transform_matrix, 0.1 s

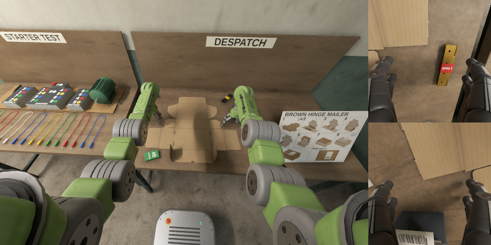R 657 -301 835, -4 -11 -99, 28 95 -12, 126, tips 18 -74 147, 18 74 147, -18 74 147, -18 -74 147. L 668 260 842, 0 21 -98, -1 98 21, 126, tips 18 74 147, 18 -74 147, -18 -74 146, -18 74 147. Base. Camera 110 4 1560, 60 3 -80, 5 -100 0
right matrix: -0.959 0.280 -0.036 0.657 0.282 0.953 -0.114 -0.301 0.003 -0.119 -0.993 0.835; gripper: 0.126; thumb: 0.018 -0.074 0.147; index: 0.018 0.074 0.147; middle: -0.018 0.074 0.147; ring: -0.018 -0.074 0.147
left matrix: -1.000 -0.015 -0.003 0.668 -0.015 0.978 0.210 0.260 0.000 0.210 -0.978 0.842; gripper: 0.126; thumb: 0.018 0.074 0.147; index: 0.018 -0.074 0.147; middle: -0.018 -0.074 0.146; ring: -0.018 0.074 0.147
base: 0.000 0.000 0.000

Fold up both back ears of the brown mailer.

right matrix: -0.949 0.312 -0.046 0.656 0.315 0.939 -0.140 -0.304 -0.001 -0.148 -0.989 0.829; index: 0.018 0.073 0.147
left matrix: -1.000 -0.022 -0.005 0.665 -0.023 0.977 0.210 0.252 0.001 0.210 -0.978 0.833; middle: -0.018 -0.075 0.146
